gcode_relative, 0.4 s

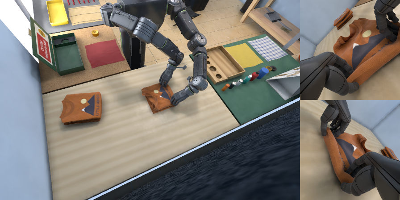R 465 20 18, 5 -6 -100, 57 -82 8, 18, tips 13 24 105, 18 54 105, 3 54 105, -11 54 102, -24 53 92. L 604 16 18, 0 -8 -100, 5 100 -8, 16, tips 13 -24 105, 18 -52 106, 3 -53 105, -11 -51 102, -24 -54 92. Base. Camera 908 -373 819, -40 26 -88, 41 91 8

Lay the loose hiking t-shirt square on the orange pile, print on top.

T1 G91 G1 X2.9 Y-4.3 Z0.6 A0.0 B0.0 C0.0 S0.0
T1 M100 (thumb) 0.1 5.3 0.3
T1 M100 (index) -0.1 -6.0 0.3
T1 M100 (middle) 0.0 -4.9 0.1
T1 M100 (ring) 0.0 -5.9 0.1
T1 M100 (little) 0.8 -6.3 0.0
T2 G91 G1 X-1.1 Y-5.3 Z-0.2 A0.0 B0.0 C0.0 S0.0
T2 M100 (thumb) 0.1 -6.8 -0.4
T2 M100 (index) 0.2 6.9 0.2
T2 M100 (middle) 0.1 6.0 -0.4
T2 M100 (ring) 0.0 7.3 0.2
T2 M100 (little) 0.8 7.9 0.1
